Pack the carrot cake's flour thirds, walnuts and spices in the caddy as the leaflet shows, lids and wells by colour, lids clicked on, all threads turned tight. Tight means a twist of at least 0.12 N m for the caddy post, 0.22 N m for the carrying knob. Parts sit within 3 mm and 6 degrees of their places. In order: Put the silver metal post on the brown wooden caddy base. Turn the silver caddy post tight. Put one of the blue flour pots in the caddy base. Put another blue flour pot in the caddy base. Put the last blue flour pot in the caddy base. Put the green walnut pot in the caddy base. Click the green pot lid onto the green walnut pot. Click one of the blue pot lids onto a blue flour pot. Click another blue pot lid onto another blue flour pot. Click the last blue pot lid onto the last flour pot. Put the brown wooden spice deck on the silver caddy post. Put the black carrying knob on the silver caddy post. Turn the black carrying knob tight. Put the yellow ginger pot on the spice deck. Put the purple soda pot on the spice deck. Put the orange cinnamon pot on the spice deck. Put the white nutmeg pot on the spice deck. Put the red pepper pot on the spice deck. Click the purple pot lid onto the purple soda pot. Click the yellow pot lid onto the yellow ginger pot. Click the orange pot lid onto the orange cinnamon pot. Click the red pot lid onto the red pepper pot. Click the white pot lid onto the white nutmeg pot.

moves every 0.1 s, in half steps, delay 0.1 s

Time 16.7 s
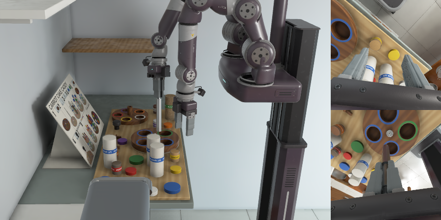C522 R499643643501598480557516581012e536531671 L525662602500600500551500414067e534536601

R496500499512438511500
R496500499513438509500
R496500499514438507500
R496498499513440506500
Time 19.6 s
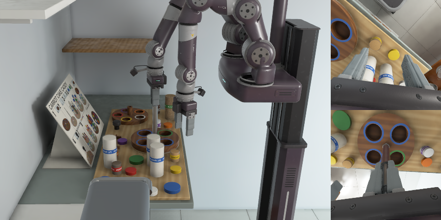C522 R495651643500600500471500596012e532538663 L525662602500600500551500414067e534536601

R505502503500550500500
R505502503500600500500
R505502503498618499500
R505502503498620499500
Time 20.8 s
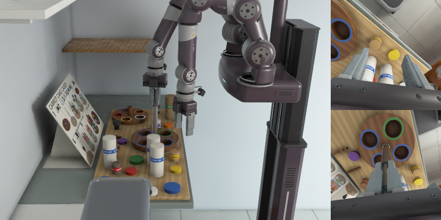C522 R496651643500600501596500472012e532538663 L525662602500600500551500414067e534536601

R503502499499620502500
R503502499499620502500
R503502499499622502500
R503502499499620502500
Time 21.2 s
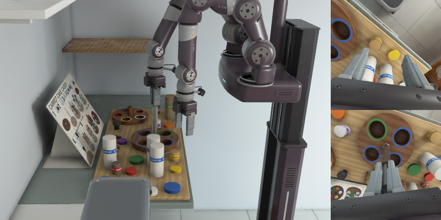C522 R496651643501600501538501408012e532538663 L525662602500600500551500414067e534536601

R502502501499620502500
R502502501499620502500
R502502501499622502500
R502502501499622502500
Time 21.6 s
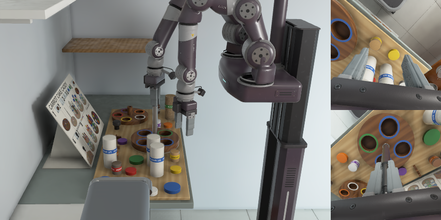C522 R496651643501600500452501412012e532538663 L525662602500600500551500414067e534536601

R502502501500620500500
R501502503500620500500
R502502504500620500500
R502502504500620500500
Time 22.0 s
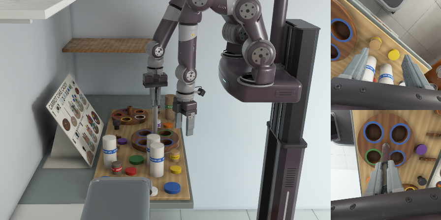C522 R496651643501600500401501483012e532538663 L525662602500600500551500414067e534536601

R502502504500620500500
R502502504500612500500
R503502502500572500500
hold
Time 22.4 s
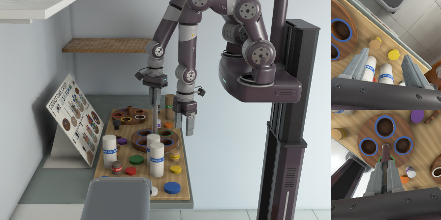C522 R495651643500600500423500564012e532538663 L525662602500600500551500414067e534536601

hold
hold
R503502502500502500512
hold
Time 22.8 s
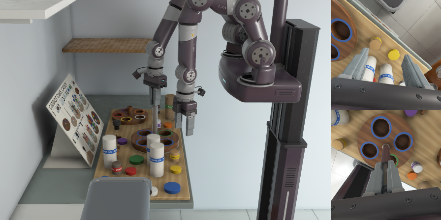C522 R495651643500600500431500573012e532538663 L525662602500600500551500414067e534536601

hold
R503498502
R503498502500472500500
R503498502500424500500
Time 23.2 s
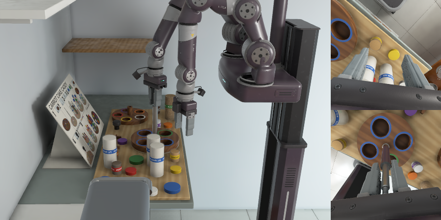C522 R495651643500600500430500571024e532538663 L525662602500600500551500414067e534536601

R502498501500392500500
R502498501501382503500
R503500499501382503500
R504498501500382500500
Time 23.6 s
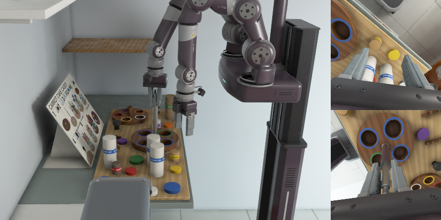C522 R496652643500600500400500501024e532538663 L525662602500600500551500414067e534536601

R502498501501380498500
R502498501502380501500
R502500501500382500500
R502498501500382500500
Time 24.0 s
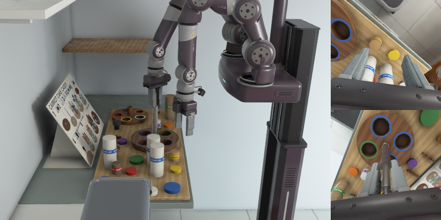C522 R496651643500600500437500423024e532538663 L525662602500600500551500414067e534536601

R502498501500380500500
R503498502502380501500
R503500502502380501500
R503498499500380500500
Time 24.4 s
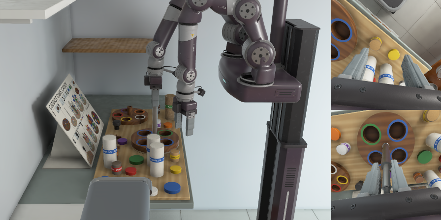C522 R496651643500600500521500402024e532538663 L525662602500600500551500414067e534536601

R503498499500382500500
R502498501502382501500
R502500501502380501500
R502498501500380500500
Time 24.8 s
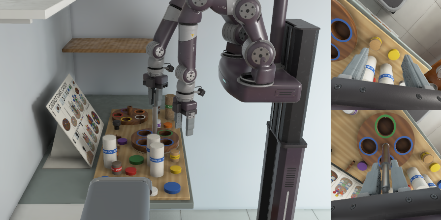C522 R496651643500600500589500455024e532538663 L525662602500600500551500414067e534536601

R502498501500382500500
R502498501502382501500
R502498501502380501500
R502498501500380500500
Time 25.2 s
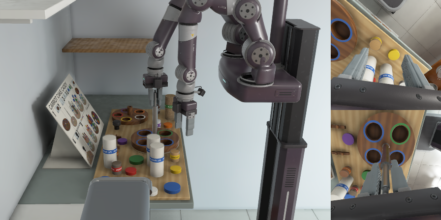C522 R496652643500600501591500541024e532538663 L525662602500600500551500414067e534536601

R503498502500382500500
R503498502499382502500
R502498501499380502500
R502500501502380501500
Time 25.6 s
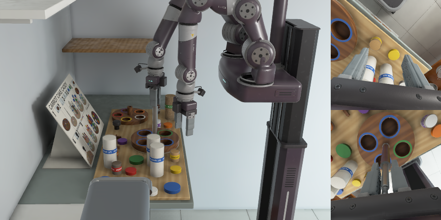C522 R496651643500600500525500597024e532538663 L525662602500600500551500414067e534536601

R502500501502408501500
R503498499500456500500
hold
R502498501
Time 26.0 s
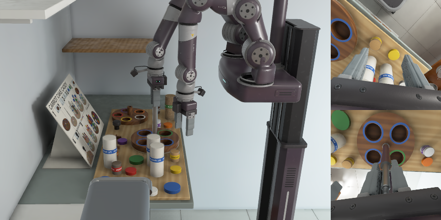C522 R496652643500600501472500596024e532538663 L525662602500600500551500414067e534536601

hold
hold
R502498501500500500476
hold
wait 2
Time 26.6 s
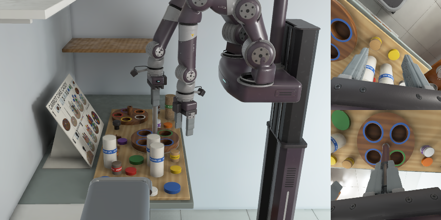C522 R496651643500600501472500596011e532538663 L525662602500600500551500414067e534536601

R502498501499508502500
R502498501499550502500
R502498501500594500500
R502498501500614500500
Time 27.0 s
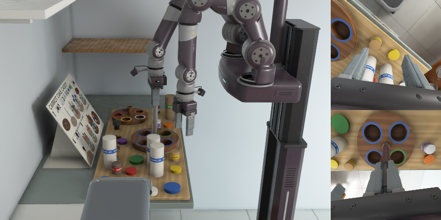C522 R496652643500600500487500599012e532538663 L525662602500600500551500414067e534536601

R502498501499618502500
R502498501499620502500
R502500501499620502500
R503500502499620502500
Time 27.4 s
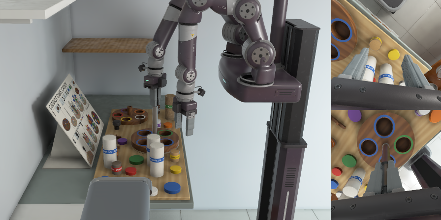C522 R496652643500600501568499573012e532538663 L525662602500600500551500414067e534536601

R503500502499618502500
R503500502497618501500
R503500502499618502500
R503500502499620502500
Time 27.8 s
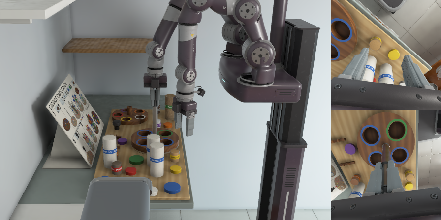C522 R496652643500600501600500493012e532538663 L525662602500600500551500414067e534536601

R503500502499620502500
R503500502499620502500
R503500502499620502500
R503500502499620502500
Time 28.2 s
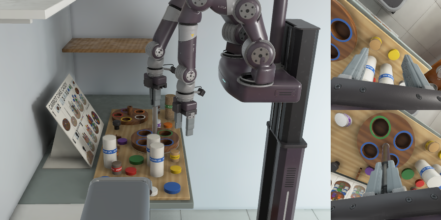C522 R495652643501600501557500418012e532538663 L525662602500600500551500414067e534536601

R503500502499620502500
R503500502499618502500
R503500502499618502500
R503500502499620502500
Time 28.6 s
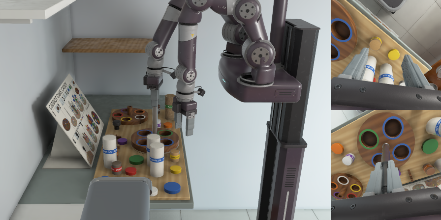C522 R495652643501600501482501402012e532538663 L525662602500600500551500414067e534536601

R503500502499620502500
R503500502499620502500
R503500502499618502500
R503500499499620502500
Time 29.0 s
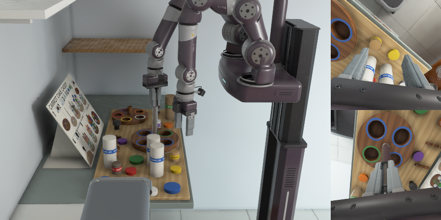C522 R496652643501600500407501463012e532538663 L525662602500600500551500414067e534536601

R503500499500620500500
R502500501500618500500
R503500502499610502500
R502500501500570500500
